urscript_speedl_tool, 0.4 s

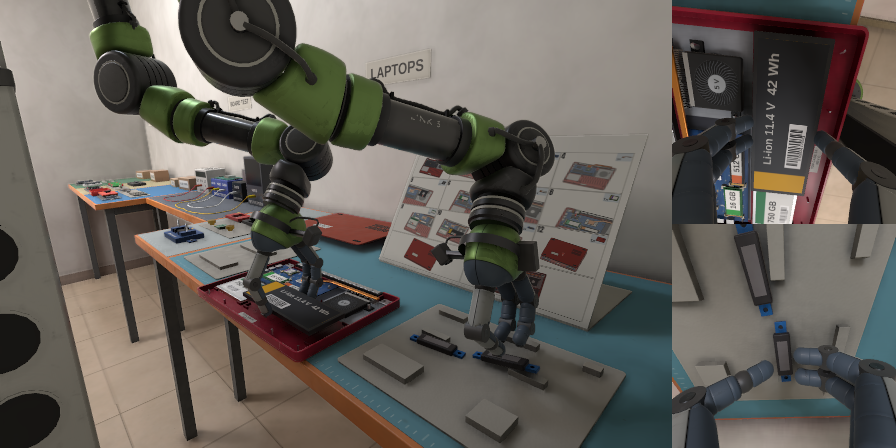R 190 261 395, 11 99 -13, 73 1 69, 19, tips 0 -19 130, 12 18 130, -12 17 130. L -90 253 551, 4 100 2, -73 4 -69, 65, tips 0 41 145, 12 -41 147, -12 -41 146. Base. Camera 1089, -1 24 97, 100 5 0

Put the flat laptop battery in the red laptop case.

speedl(in_tool([0.000, 0.000, 0.000, 0.00, 0.00, 0.00]), a=5) # right
rq_move(217) # right
set_thumb([0.000, 0.000, 0.000]) # right
set_index([0.000, 0.000, 0.000]) # right
set_middle([0.000, 0.000, 0.000]) # right
speedl(in_tool([-0.002, -0.001, 0.026, -0.01, 0.03, 0.00]), a=5) # left
rq_move(154) # left
set_thumb([0.000, 0.000, 0.000]) # left
set_index([0.000, 0.000, 0.000]) # left
set_middle([0.000, 0.000, 0.000]) # left
set_base([0.000, 0.000, 0.000])
